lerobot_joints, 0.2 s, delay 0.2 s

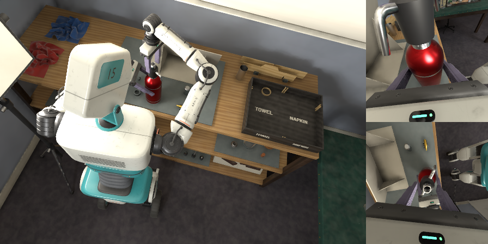R joints 113 21 -87 81 110 -104 -2, 468 -81 301, 0 0 -100, -91 41 0, 64. L joints 46 17 -43 92 84 -73 135, 467 -87 126, -5 -83 -56, -100 6 0, 93. Torso joints 360. Base. Camera -316 -244 1271, 46 -3 -89, 14 -98 10
{"right_j1.pos": 112.7, "right_j2.pos": 20.7, "right_j3.pos": -86.5, "right_j4.pos": 81.5, "right_j5.pos": 109.7, "right_j6.pos": -104.2, "right_j7.pos": -2.0, "right_grip.pos": 50, "left_j1.pos": 45.7, "left_j2.pos": 17.4, "left_j3.pos": -43.3, "left_j4.pos": 91.7, "left_j5.pos": 83.9, "left_j6.pos": -72.7, "left_j7.pos": 135.3, "left_grip.pos": 73, "t1.pos": 359.6, "forward.pos": 0.0, "left.pos": 0.0, "turn_left.pos": 0.0}

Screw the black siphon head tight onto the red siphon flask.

{"right_j1.pos": 113.2, "right_j2.pos": 20.6, "right_j3.pos": -87.2, "right_j4.pos": 81.4, "right_j5.pos": 110.0, "right_j6.pos": -103.9, "right_j7.pos": -52.5, "right_grip.pos": 50, "left_j1.pos": 47.6, "left_j2.pos": 15.9, "left_j3.pos": -43.3, "left_j4.pos": 86.8, "left_j5.pos": 87.6, "left_j6.pos": -76.0, "left_j7.pos": 129.1, "left_grip.pos": 65, "t1.pos": 359.5, "forward.pos": 0.0, "left.pos": 0.0, "turn_left.pos": 0.0}
